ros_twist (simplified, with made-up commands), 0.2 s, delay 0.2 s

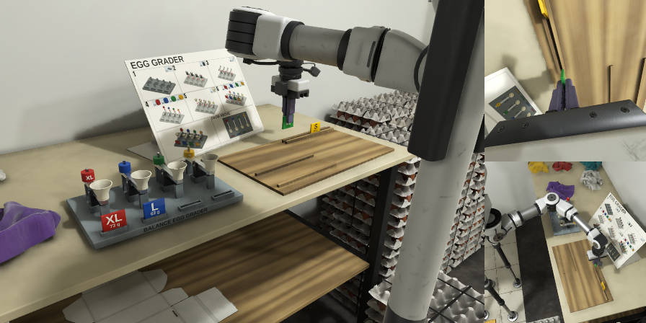R 810 -63 91, 1 -1 -100, -97 -25 -1, 4. Base. Camera -153 518 423, 84 -38 -39, -41 -91 1

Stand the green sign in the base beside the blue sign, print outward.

twist: {linear: {x: -0.132, y: 0.187, z: 0.024}, angular: {x: 0.00, y: 0.00, z: -0.02}}
gripper: {position: 0.000}
cmd_vel: {linear: {x: 0.000, y: 0.000}, angular: {z: 0.00}}
